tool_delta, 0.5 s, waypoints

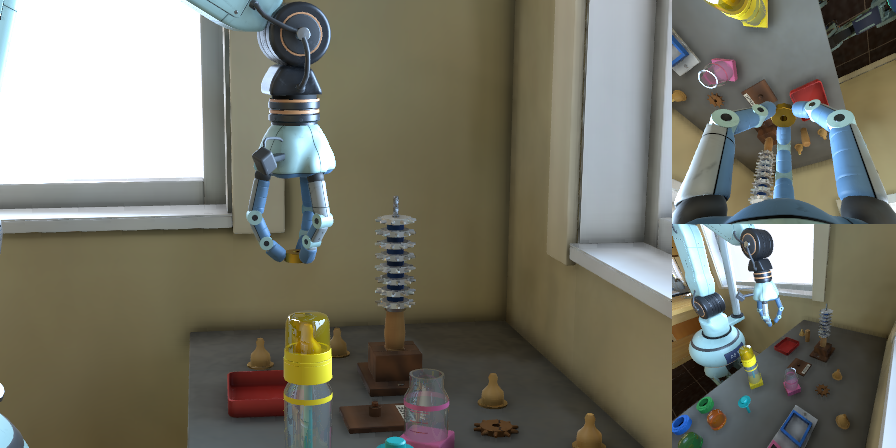R -48 246 1217, 0 100 0, -65 0 76, 24, tips 0 -19 147, 17 10 147, -18 10 146. Camera 1261, 0 18 98, 100 0 0

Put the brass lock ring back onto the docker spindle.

R400530443500500439485t500508497i490494495m510495495
